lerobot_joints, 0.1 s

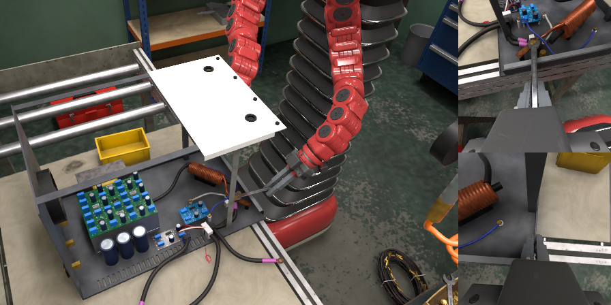R joints -69 2 14 20 4 -26 68, 467 88 43, 44 -1 -90, 0 -100 1, 3. L joints 58 -6 10 24 65 -21 -79, 372 336 47, 70 -11 -71, -14 -99 1, 10. Torso joints 871. Camera 857 863 916, -37 -59 -72, -87 48 6
{"right_j1.pos": -68.5, "right_j2.pos": 1.9, "right_j3.pos": 14.0, "right_j4.pos": 20.4, "right_j5.pos": 3.7, "right_j6.pos": -26.0, "right_j7.pos": 67.5, "right_grip.pos": 4, "left_j1.pos": 58.0, "left_j2.pos": -5.7, "left_j3.pos": 10.1, "left_j4.pos": 24.1, "left_j5.pos": 64.6, "left_j6.pos": -21.4, "left_j7.pos": -78.6, "left_grip.pos": 13, "t1.pos": 871.5}

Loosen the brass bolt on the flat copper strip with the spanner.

{"right_j1.pos": -68.8, "right_j2.pos": 1.9, "right_j3.pos": 14.1, "right_j4.pos": 20.2, "right_j5.pos": 3.1, "right_j6.pos": -26.4, "right_j7.pos": 67.8, "right_grip.pos": 0, "left_j1.pos": 57.5, "left_j2.pos": -5.6, "left_j3.pos": 9.7, "left_j4.pos": 24.1, "left_j5.pos": 63.6, "left_j6.pos": -20.9, "left_j7.pos": -77.6, "left_grip.pos": 0, "t1.pos": 871.6}
